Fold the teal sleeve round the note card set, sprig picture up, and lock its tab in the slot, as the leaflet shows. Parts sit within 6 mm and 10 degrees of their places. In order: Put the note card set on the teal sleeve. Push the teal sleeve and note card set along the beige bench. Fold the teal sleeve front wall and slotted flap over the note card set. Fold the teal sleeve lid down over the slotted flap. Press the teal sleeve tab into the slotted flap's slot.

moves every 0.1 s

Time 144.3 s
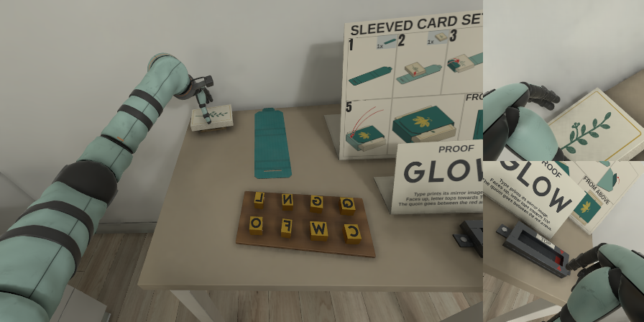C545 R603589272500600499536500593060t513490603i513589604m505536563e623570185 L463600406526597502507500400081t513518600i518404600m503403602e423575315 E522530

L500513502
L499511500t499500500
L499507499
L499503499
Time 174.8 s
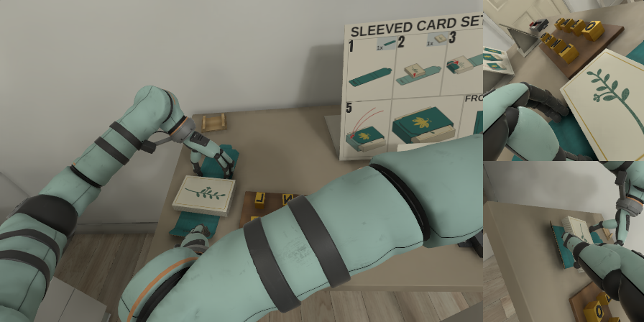C544 R474602291516599506467500594013t549582568i523612591m503603603e546538279 L469610351500599488402503519055t513494604i518427605m503427605e405583306 E522530

Rt481487508i501484508m502447451
Rt486492503i500493503m501484464
Rt493497501i500499500
Rt498497502m500500494
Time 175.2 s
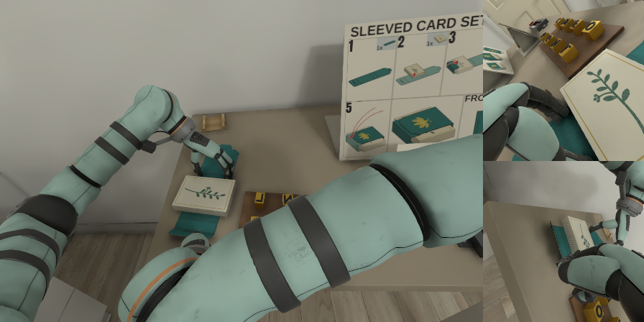C544 R474602291516599506467500594000t528567579i523590604m505533558e546538279 L468610351500599488402502519055t513494605i518427605m503427605e405583306 E522530

R500501500t500498501m500501496
R498507501500501500500t500499500i501503498
R497513502500502500500i501503498
R499515504i501503498
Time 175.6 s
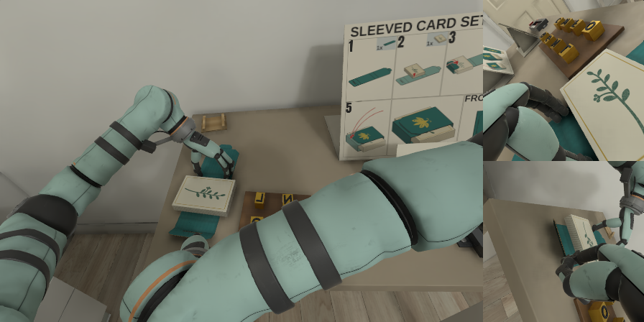C544 R473606292516599505469500595000t528566580i524589604m505534554e544540279 L468610351500599489402502519055t513494605i518427605m503427605e405583306 E522530

R501514505i500503498
R502509508i500503498
R503505511i500503498
R503502512i501503498
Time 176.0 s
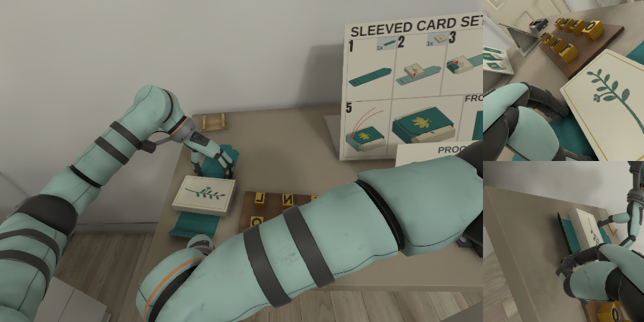C544 R474610295516599505469500595000t528566580i524589604m505534554e545544280 L469610351500599489402502519055t513494605i518427605m503427605e405583306 E522530

R503500511i501503498
R502499509i501504497
R502499507i500504497
R501497505i500505496
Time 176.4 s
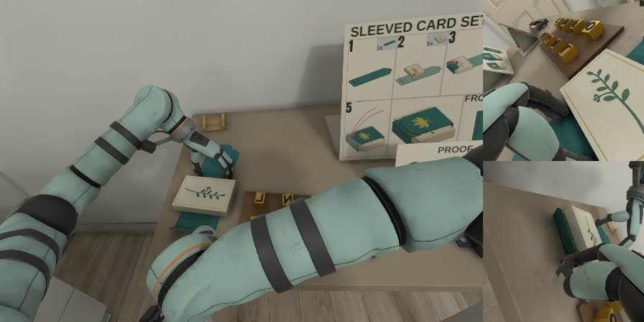C544 R475611299516599505469500595000t528566580i524589604m505534554e547545280 L468610351500599489402502519055t513494605i518427605m503427605e405583306 E522530

R501495504
R502493504i500504496 Lm500502502
R502491505499500501500i500504496
R503490507498499502500i500502497
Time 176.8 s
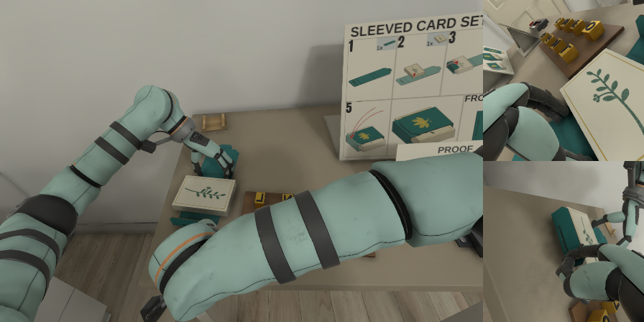C544 R475608301515599505469500595000t528566580i524590601m505534554e548544280 L469610351500599489402502519055t513494605i518427605m503427605e405583306 E522530

R505490508498499502500i500504498
R507491510496499503500i500505498 Lt502500500m501502501
R507492512495498504500i499504499 L499508499
R508494513495498504500
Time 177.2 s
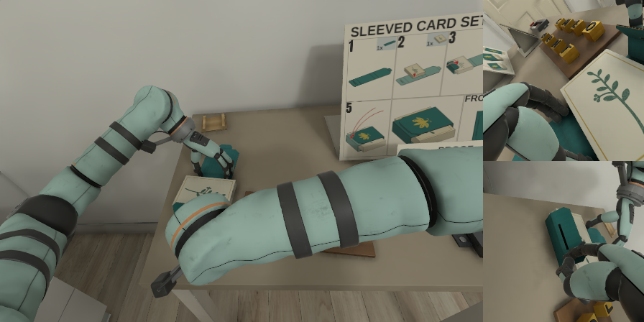C544 R477604305511599500466504594000t528566580i525593599m505534554e554545280 L469610351501599488402503519055t513494605i518427605m504427606e405583306 E522530

R509495514495498504500i498502500
R508497514495498504500 L499508498
R507499513495498504500i499501501 Lt501499499
R506501512497498503500
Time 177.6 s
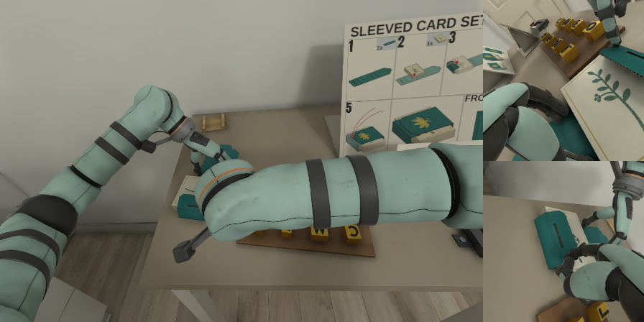C544 R480603311505600492462509592000t528566580i524595599m505534554e560548279 L469610351501599488402503519055t513495604i518427605m504427605e405583306 E522530

R505501512498499502500 Lm499501500
R503502509i500500501 Lt500499500
R502503505i500499501 Lm499501501
R501503502i500499501 Lt500499501
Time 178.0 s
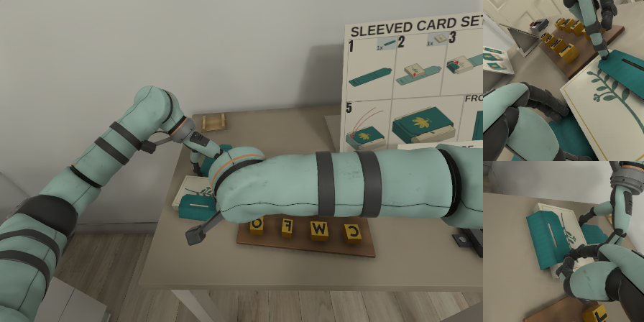C544 R482604315504599490461510592000t528566580i524595601m505534554e562550279 L469610351500599488402503519055t513495604i518427605m503427605e405583306 E522530

R501503501i500498502
R500502499i500497502
R500502497 Lt501498501
R499501495i500498501
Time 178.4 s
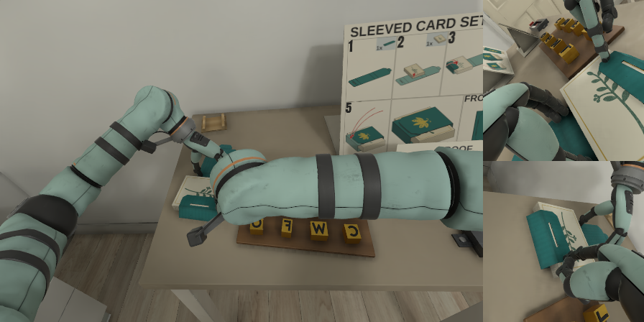C544 R482605315503600491461509592000t528566580i524595601m505534554e562551279 L469610351500599488402502519055t513495604i518427605m503427605e405583306 E522530

R499500492
R498499492i501497501
R498499493i501495502
Ri502495502
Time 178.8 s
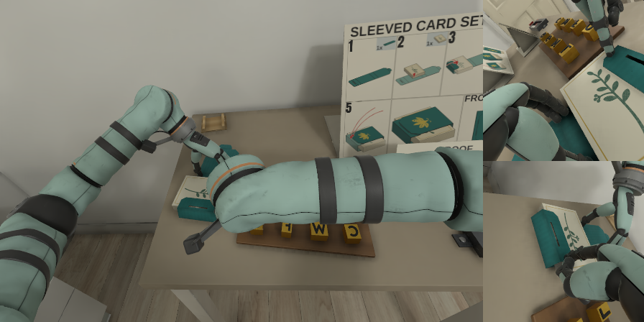C544 R481605312503600491462509592000t528566580i523596601m505534554e562550279 L469610351500599488402502519055t513495605i518427605m503427605e405583306 E522530

hold
Ri502495501
hold
Ri501495501 Lt500498500
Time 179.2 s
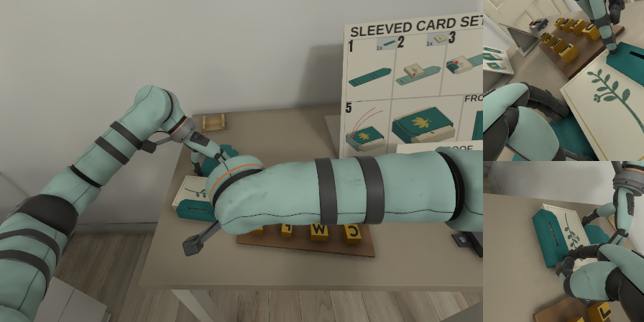C544 R481605312503600491462509592000t528566580i525595601m505534554e562550279 L469610351500599488402502519055t513495605i518427605m503427605e405583306 E522530

Ri500493502
hold
hold
Ri499494502
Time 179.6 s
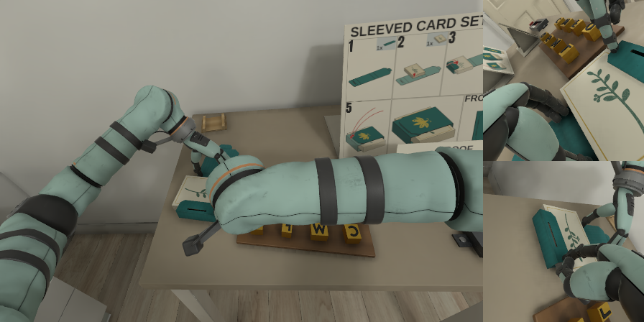C544 R481604312503600491461509592000t528566580i525593601m505534554e562550279 L469610351500599488402502519055t513494605i518427605m503427605e405583306 E522530

Ri499493502
hold
R500501498500499500500i498493503 Lm500500501
R501502498502500501500i498494502 L499507499
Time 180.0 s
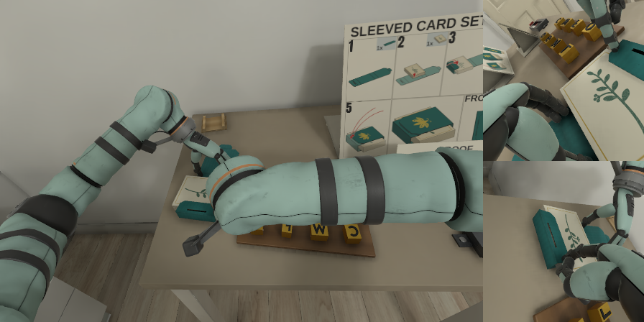C544 R481604312503600492461509592000t528566580i525592601m505534554e562550279 L469610351500599488402502519055t513494605i518427605m503427605e405583306 E522530

R501504498504500501500i498495502 L499504499
R501504498505500501500i498495502 L500499500
R501504498505500502500 L501493504500500501500
R501504498504500502500 L502486509501500500500m500501501
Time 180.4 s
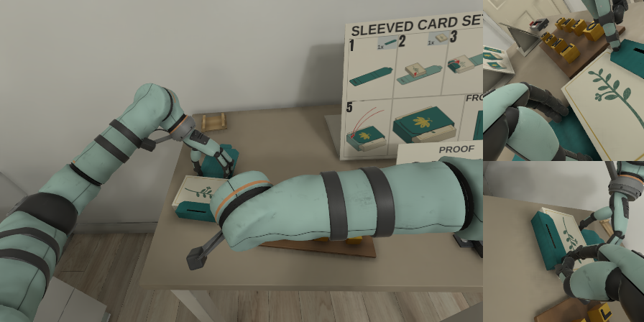C545 R481605311499600500461500592000t528566580i524590603m505534554e564551278 L469609351499599488402502519053t513493605i518427605m503427606e405582306 E522530

R502504497503500501500i499497501 L506485519504501500500t500501500m500501500e517494512
R502504497503500501500 L508489528506501500500m500500499e526495515
Ri499498501 L509492531506501500500
L508493530506501500500
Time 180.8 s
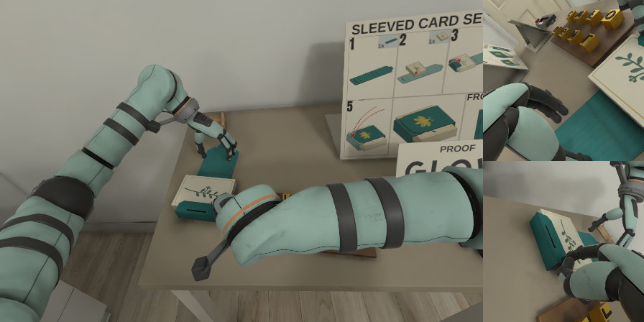C545 R481606311497600505461494592000t528566580i524591603m505534554e566553277 L471604362500600494402501521054t513494605i518427605m503427605e414578311 E522530

Ri498498501 L506495523505500500500
L504496514504500500500
L502497506
L501498501
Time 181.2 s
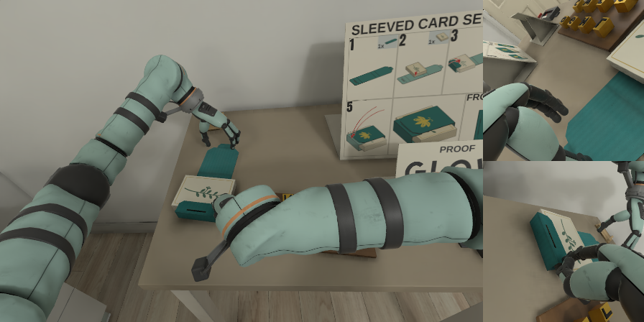C545 R481606310497600505461494592000t528566580i524591603m505534554e566553277 L473603370500600499402500521054t513494605i518427605m503427605e420575314 E522530

Ri499498500
hold
hold
hold
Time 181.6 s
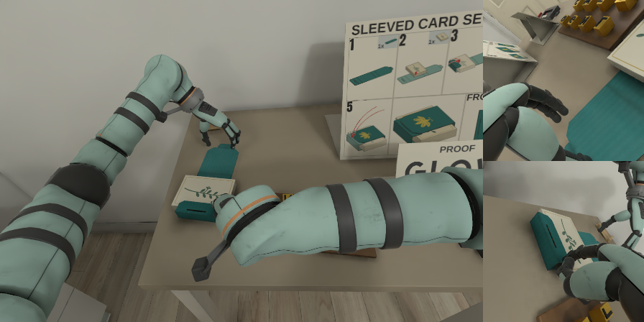C545 R481606310497600505461494592000t528566580i524592602m505534554e566553277 L473603370500600500402500521054t513494605i518427605m503427605e420575314 E522530

hold
L501499500
hold
Ri500497502
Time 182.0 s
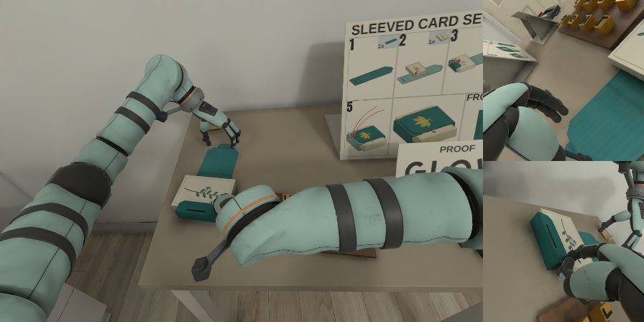C545 R481606310497600505461494592000t528566580i524592602m505534554e566553277 L473603370500600499402500521054t513494605i518427605m503427605e421575314 E522530

L500499498
hold
R500501498 Lt500501500
Ri499498500 Lt500504500i499496501m500510497
Lt500510500i497490500m500525486
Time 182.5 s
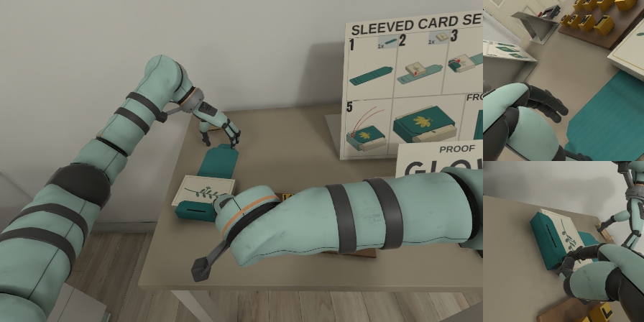C545 R481606310497600505461494592000t528566580i524592602m505534554e566553278 L473603370500600500402500521055t513495605i517426605m503429605e420575314 E522530

Lt500514499i496489500m501533470
Ri500497501 Lt500513498i496489498m502526462
Li498493498
Lt500504499
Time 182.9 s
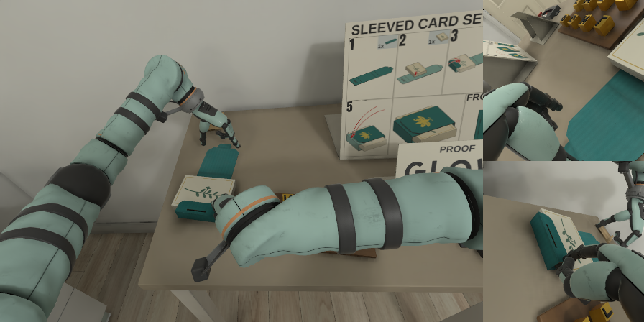C545 R481606310497600505461494592000t528566580i524593602m505534554e566553277 L473603370500600500402500521057t513508604i513414605m505462571e420575314 E522530

Lm500500495
Lm500500498
Lt500496501i499501500
L501499500t500490499i499506498
Ri500497502 L501500502t500486495i500511491
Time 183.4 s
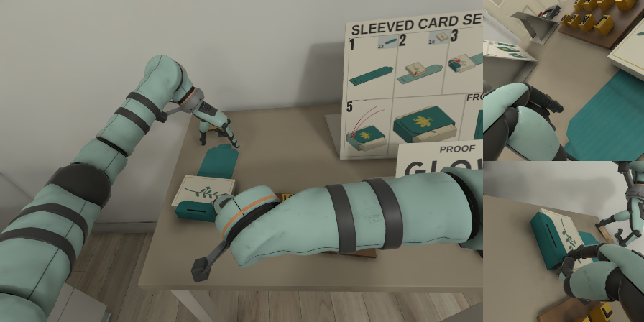C545 R481606310497600505461494592000t528566580i524592602m505534554e566553278 L473603370500600499402500521054t513507604i512417606m505463562e421575314 E522530

L502501505t500486489i500510490
L503503509t500489490i500508490
Ri500498501 L503504511t500493499i500505500m500500499
L503505511t500499497i500501497m501500500
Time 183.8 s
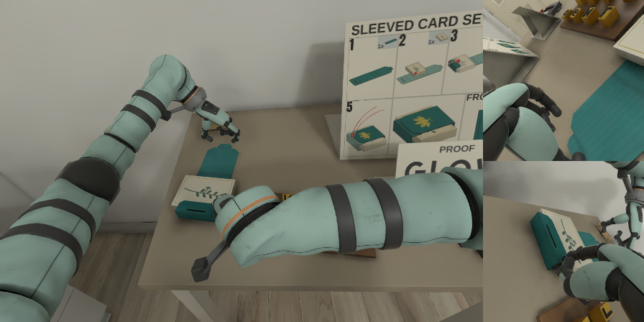C545 R481606310497600505461494592000t528566580i524593602m505534554e566553278 L474605374500600499402500521032t513491595i513430596m505463562e426574316 E522530

L502503508t500498498i500501500m501500500
L501501504t500492497i501508497m500500498
L501500501t500502498i500500496m499500500
Lt500500499i500500499
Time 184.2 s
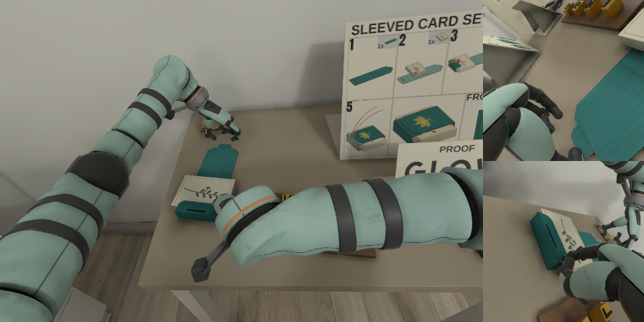C545 R481606310497600505461494592000t528566580i524593602m505534554e565553278 L474606377500600499402500521026t513487593i513434595m506463561e429572317 E522530

Lt500503498i500495499
Ri500498500 L500498499t500502499i500498499m500500501
hold
hold
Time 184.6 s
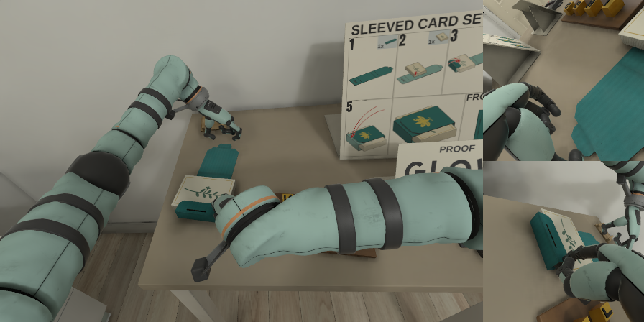C545 R481606310497600505461494592000t528566580i524593602m505534554e565553277 L474606378500600499402500521031t513490591i513431592m505464562e430572317 E522530

R500501499i500496501 L500503499
L500509500
R500501500 L501511499
L501511498
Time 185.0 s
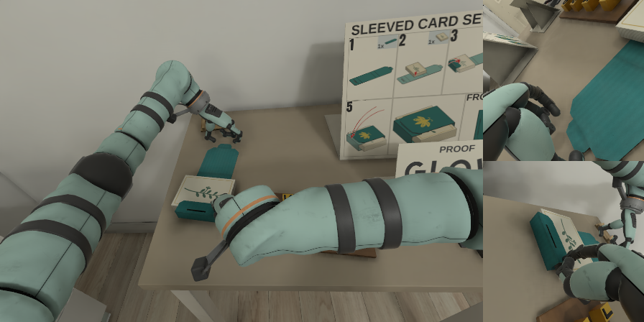C545 R481606311497600505461494592000t528566580i524592602m505534554e565553278 L474610378500600499402500521031t513491591i513431592m505464562e431573317 E522530

Ri500496501 L500508498
L500505499
L500503499
R501501499i500496501 L500501498t499500500
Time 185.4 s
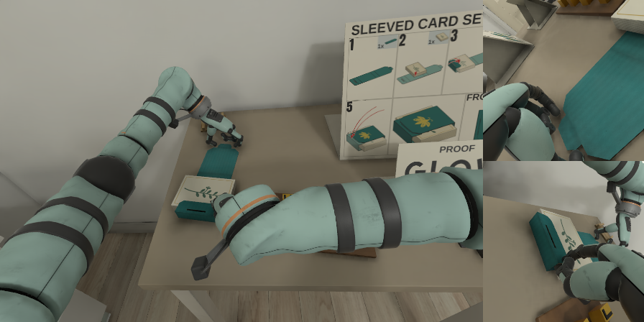C545 R481606311497600505461494592000t528566580i524591602m505534554e565553278 L475613378500600500402500521031t513491591i513431592m505464562e431574317 E522530

L500501498t499500500
Ri499496502 Lt499500500
Ri499496502
Lt500497499i500504500
Ri499497501 Lt501496499i501505500
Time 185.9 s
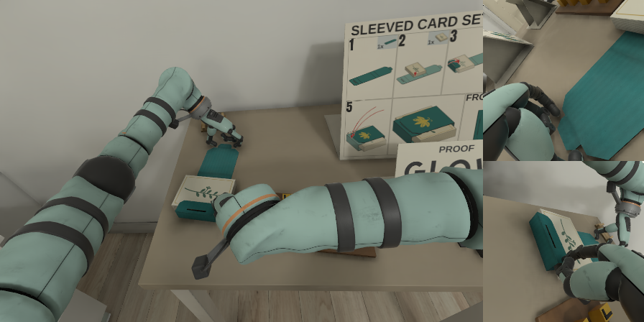C545 R481606311497600505461494592000t528566580i524591602m505534554e565554278 L474613378500600500402500521029t512490591i513432591m505464562e431575317 E522530

Ri499498501
Lt501495500i501505500
Li500505500
Ri499498501
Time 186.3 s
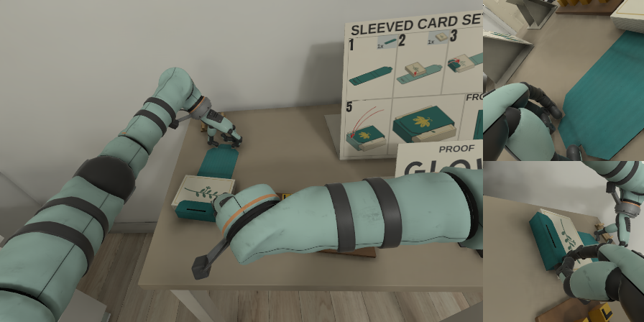C545 R481606311497600505461494592000t528566580i524592602m505534554e565554278 L474614378500600500402500521022t513486590i514438591m505464562e431575317 E522530

L500500498t500502500i500504500
Li501504501
Lt500501500i500501500
Lt500497500i500502500m500500498
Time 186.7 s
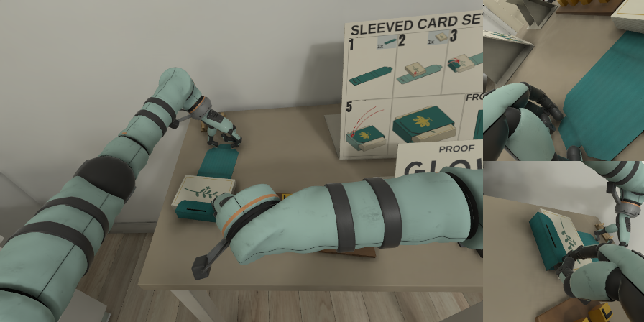C545 R481606311497600505461494592000t528566580i524592602m505534554e565554278 L475614378500600500402500521023t513487590i514440591m505464562e431575317 E522530

Li500502499m500500497
Lt500496499i500503499
Ri500498501 Lt500497499m500500497
Lm500500497
hold
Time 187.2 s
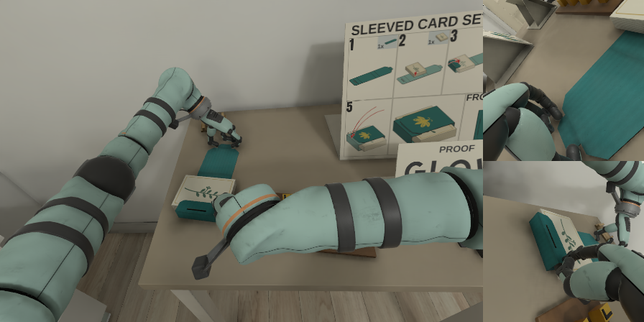C545 R481606311497600505461494592000t528566580i524592602m505534554e566554278 L474614378500600500402500521022t513485591i514438591m505463558e431575317 E522530

L501499498501500500500m500500497
L501496498504500499500
L500493498507500498500
L499488497509500498500i501505499m500499498
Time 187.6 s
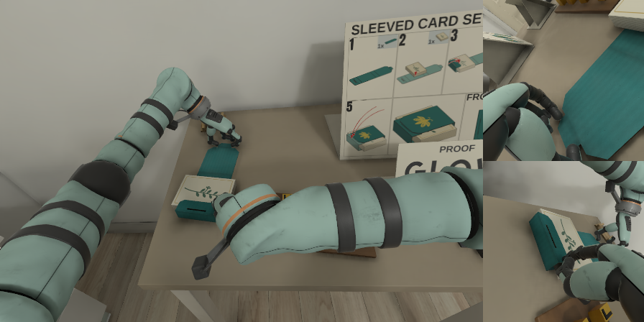C545 R481606311497600505461494592000t528566580i524592602m505534554e565553277 L474612378501600505402500521021t513485591i514438591m505463555e428577315 E522530

Ri500499500 L500485496512500498500
L500482494516500497500t500499499i500504499
L499481492518500496500m500500501
L498480491518500495500t500498499
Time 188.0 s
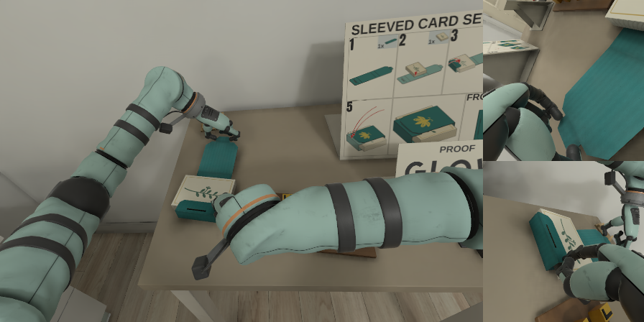C545 R481606311497600505461494592000t528566580i524592602m505534554e565553277 L474605377505596528402499521022t513485591i514439591m505462554e417582311 E522530

Ri500498501 L498481491518500495500i501505499
L499482490518500496500
L499483489518501496500m500500499
L498483488518501496500
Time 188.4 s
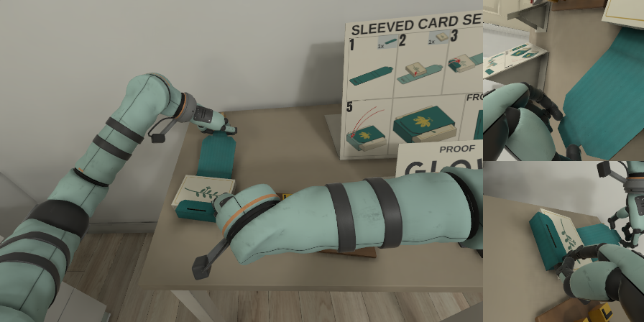C545 R481606311497600505461494592000t528566580i524592602m505534554e566553278 L474597374511584553402500521022t513485591i514439592m505463555e407587304 E522530

L497483486518500496500e489518483
L497484485517500496500
L498486486516500496500
L498490489513500497500
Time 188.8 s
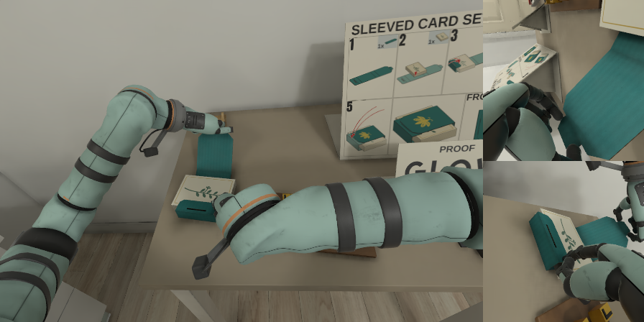C545 R481606311497600505461494592000t528566580i524593602m505534554e566553278 L473590369516566573402500521022t513485591i514439592m505463554e402594296 E522530

L499495494
L502502503495500501500
L503508510486500503500
L503511512483500504500i500504499
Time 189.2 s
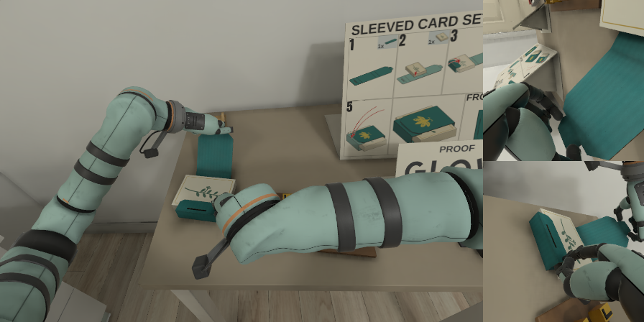C545 R481606311497600505461494592000t528566580i524593602m505534554e566553278 L473591370515570570402500521022t513485591i514439592m505463554e403593298 E522530

L503512511482500504500
L503512511482500504500
Ri500497501 L502513510482500504500i501505499
L502512508484500503500
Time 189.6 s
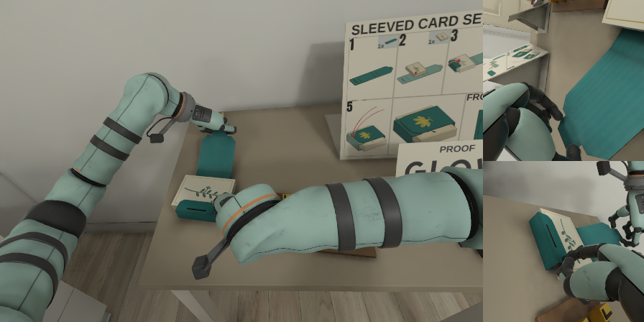C545 R481606311497600505461494592000t528566580i524593602m505534554e566553278 L474597374511585551402500521022t513485591i514439592m505463554e408585306 E522530

L502509505488500503500
L501504502494500502500
Lt500499499i500503499
Lm500500501
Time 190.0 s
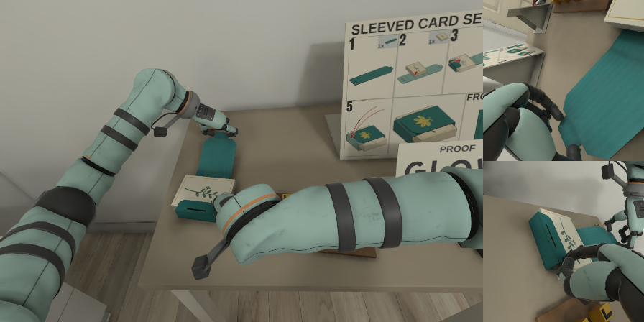C545 R481606311497600505461494592000t528566580i524592602m505534554e565553277 L474601376509592538402500522022t513485591i514439592m505463554e412583308 E522530

hold
hold
Lt500499500i500501500m500500499
Lt500501500i500499500m500500499
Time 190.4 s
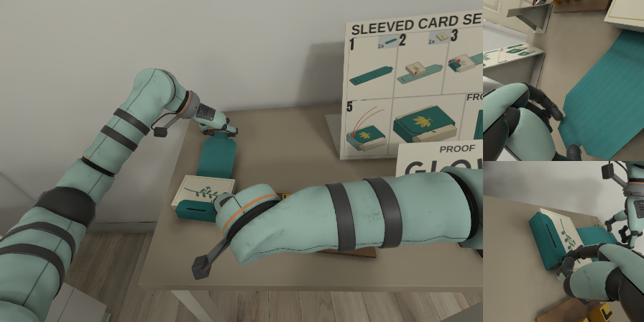C545 R481606311497600505461494592000t528566580i524592602m505534554e566553278 L474601376508592538402500521022t513485591i514439592m505463555e412583308 E522530

Lt500502500i500498500
Lt500503500i500497500
Lt499506501i499493500m500501503
Ri499497501 Lt499504500m500500505
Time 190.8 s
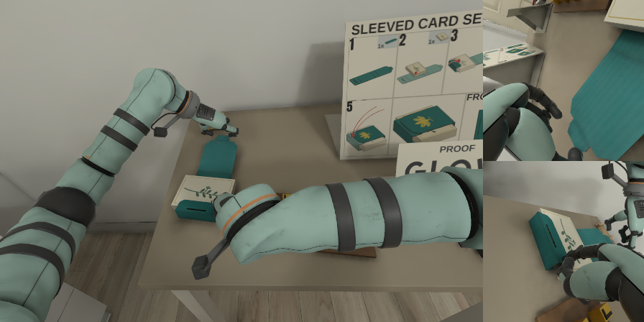C545 R481606311497600505461494592000t528566580i524592602m505534554e566553278 L474601376508592538402500521028t513490592i513434592m505463556e412583308 E522530

Lm500501506
Li500498499m500500505
Lt501500499
L501498499499498500500m500500502
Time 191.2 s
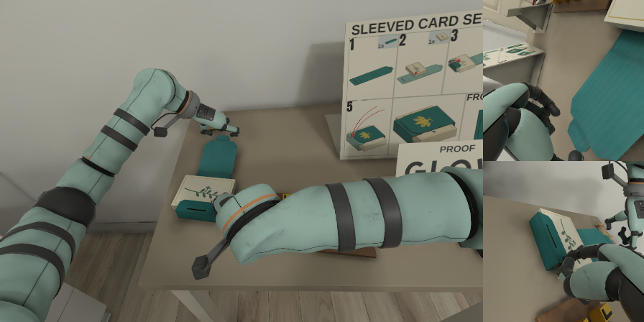C545 R481606311497600505461494592000t528566580i524592602m505534554e566553278 L474601376508592538402500521031t513491591i513431591m505463561e412583308 E522530

L500498499498494501500
L499498500497490502500
Ri500497501 L498498501495484504500
L497497501493479504500
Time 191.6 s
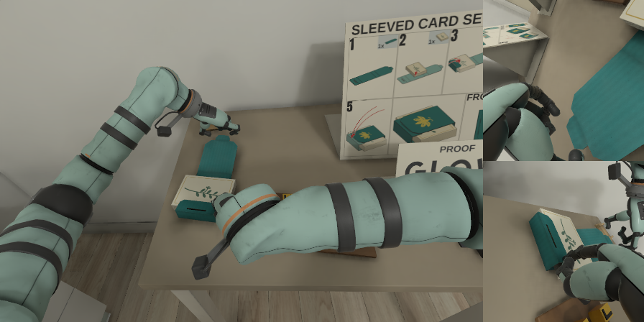C545 R481606311497600505461494592000t528566580i524592602m505534554e566553278 L473601376497595533400497502031t513490591i513431591m505464562e411581309 E522530

L497497501493476504500
L497498502493476505500e505494504
Ri500497502 L498500503494476505500
L498502503496476505500
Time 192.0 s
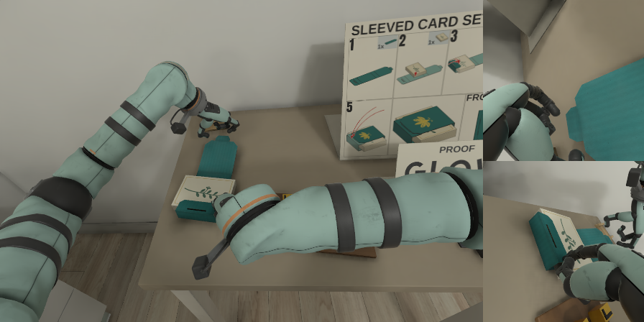C545 R481606311497600505461494592000t528566580i524593602m505534554e566554278 L471602378481596519407488466031t513490591i513431591m505464562e412578310 E522530

L497503504497476506500
Ri500498501 L498505504497479506500
L499510502497486507500
L499514500497492507500
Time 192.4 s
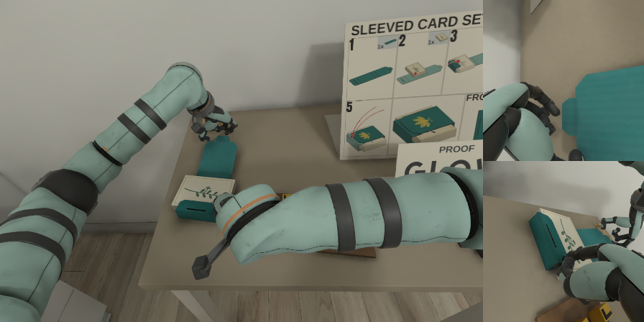C545 R481606311497600505461494592000t528566580i524593602m505534554e565554278 L470606379468594507420478444031t513490591i513431591m505464562e415576312 E522530

L500513500497496506500
Ri500497501 L500510499498499504500t500499500
L500505497498502503500t500496500i500503500
L499501496498504503500t500497500
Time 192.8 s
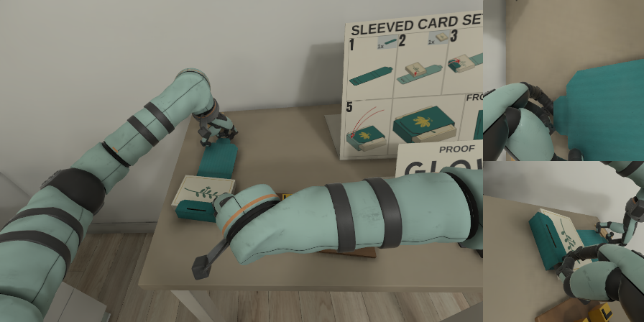C545 R481606311497600505461494592000t528566580i524593602m505534554e565553278 L469610378462593504422470445028t513489591i513432591m505464562e418577313 E522530

Ri500498500 L499499497499505503500t500496500i500504500
L498499497499506502500t500500499i500501500
L499499496499506501500t500496500i500504501
Ri500496501 L499499496501505497500t500495499i501506499m500500499
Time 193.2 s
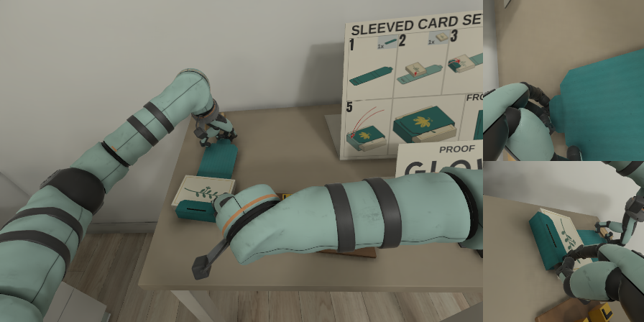C545 R481606311497600505461494592000t528566580i524593602m505534554e565553277 L468610377461592506418468452024t513486590i513436592m505464562e418576313 E522530

L500501497506506488500t500501500i500501500m500499500
L500503498510506480500t500499500i500501500m500500501
L500503498511504477500t501496499i501506498m500500499
Ri500496501 L499503498511503479500t501490498i502512496m500500497
